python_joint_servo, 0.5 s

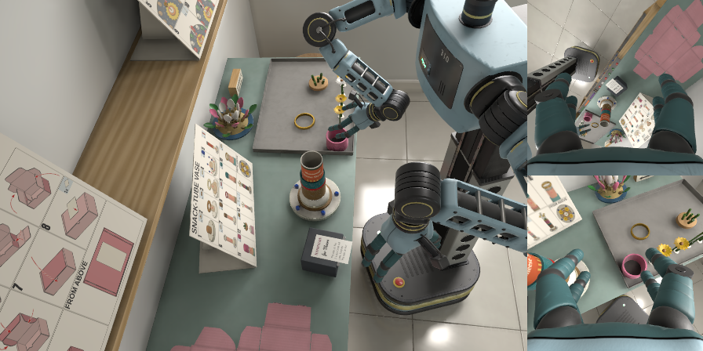R joints 80 10 -141 128 -137 107 90, 294 -187 221, 55 -50 -67, -69 -73 -2, 82, tips 18 -50 132, 19 49 133, -19 47 133, -19 -46 133. L joints 118 88 -91 108 -80 115 39, 369 430 544, 0 0 -100, 96 28 0, 112, tips 19 66 131, 19 -66 131, -19 -66 131, -19 66 131. Torso joints 905. Base. Camera 589 760 1362, 0 -58 -81, -97 20 -14
right.servo_j([1.400, 0.172, -2.464, 2.225, -2.395, 1.860, 1.569])
right.gripper.move(0.082)
right.move_thumb(0.018, -0.050, 0.132)
right.move_index(0.019, 0.049, 0.133)
right.move_middle(-0.019, 0.047, 0.133)
right.move_ring(-0.019, -0.046, 0.133)
left.servo_j([2.055, 1.532, -1.580, 1.893, -1.391, 2.013, 0.681])
left.gripper.move(0.112)
left.move_thumb(0.019, 0.066, 0.131)
left.move_index(0.019, -0.066, 0.131)
left.move_middle(-0.019, -0.066, 0.131)
left.move_ring(-0.019, 0.066, 0.131)
torso.move(0.905)
base.move(0.000, 0.000, 0.000)

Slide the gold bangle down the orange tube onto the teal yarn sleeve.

right.servo_j([1.380, 0.505, -2.569, 2.074, -2.485, 1.667, 1.549])
right.gripper.move(0.095)
right.move_thumb(0.018, -0.055, 0.131)
right.move_index(0.019, 0.056, 0.131)
right.move_middle(-0.019, 0.056, 0.131)
right.move_ring(-0.019, -0.055, 0.131)
left.servo_j([2.056, 1.532, -1.580, 1.892, -1.392, 2.014, 0.680])
